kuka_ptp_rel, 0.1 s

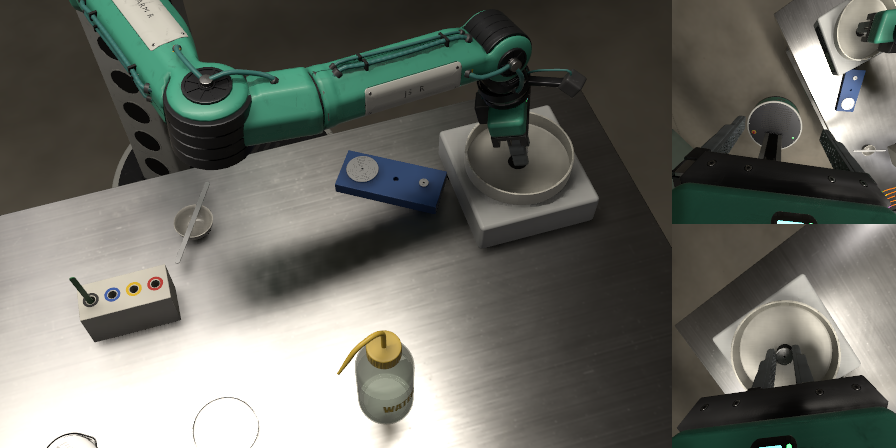R joints 91 36 -96 85 82 -71 -145, 720 -193 97, 25 7 -96, 27 -96 0, 24. L joints 107 17 -81 98 -72 101 -96, 501 -10 317, 0 0 -100, 0 -100 0, 110. Torso joints 626. Camera 863 -990 1097, -28 48 -83, 91 42 -6

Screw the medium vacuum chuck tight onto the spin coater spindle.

R: PTP_REL {A1 0.48, A2 -1.40, A3 -0.72, A4 -0.54, A5 -1.33, A6 -2.67, A7 13.68}
R: GRIP(0.0)
